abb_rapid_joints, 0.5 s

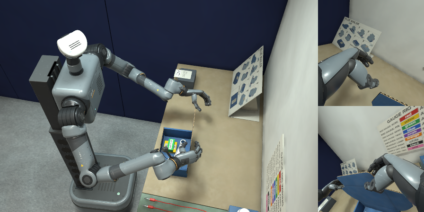R joints 14 36 1 106 83 -52 33, 626 -194 1094, 7 93 -37, 100 -4 8, 33, tips 17 22 123, 26 72 125, 6 72 125, -15 72 121. L joints 20 31 -33 99 -5 -50 115, 688 138 997, 55 -57 -61, -73 -69 -1, 51, tips 17 -13 123, 27 -80 125, 6 -81 124, -16 -81 121. Torso joints 728. Base. Camera 603 -1050 2406, -9 63 -77, 99 12 -2
T_ROB_R: MoveAbsJ [13.6,35.7,1.4,105.5,83.0,-52.5,33.0], vmax, fine, tool0;
T_ROB_R: g_MoveTo 33.3;
T_ROB_R: Set_thumb [17.2,21.7,123.4];
T_ROB_R: Set_index [25.8,71.5,124.8];
T_ROB_R: Set_middle [5.6,71.6,124.8];
T_ROB_R: Set_ring [-14.8,72.1,120.8];
T_ROB_L: MoveAbsJ [20.3,30.8,-33.3,98.9,-5.4,-50.4,114.9], vmax, fine, tool0;
T_ROB_L: g_MoveTo 51.4;
T_ROB_L: Set_thumb [16.8,-12.7,123.2];
T_ROB_L: Set_index [26.6,-80.4,124.8];
T_ROB_L: Set_middle [5.6,-80.8,124.4];
T_ROB_L: Set_ring [-15.7,-81.3,121.0];
Set_torso [727.5];
Set_base [0.0,0.0,0.0];

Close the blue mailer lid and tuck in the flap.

T_ROB_R: g_MoveTo 16.3;
T_ROB_R: Set_thumb [17.3,29.3,123.4];
T_ROB_R: Set_index [24.3,60.4,124.9];
T_ROB_R: Set_middle [5.6,61.9,124.8];
T_ROB_R: Set_ring [-14.4,62.7,120.8];
T_ROB_L: g_MoveTo 51.0;
T_ROB_L: Set_thumb [16.9,-12.6,123.2];
T_ROB_L: Set_index [26.9,-79.5,124.8];
T_ROB_L: Set_middle [5.6,-81.2,124.4];
T_ROB_L: Set_ring [-16.1,-81.7,121.0];
Set_base [0.1,0.0,0.0];
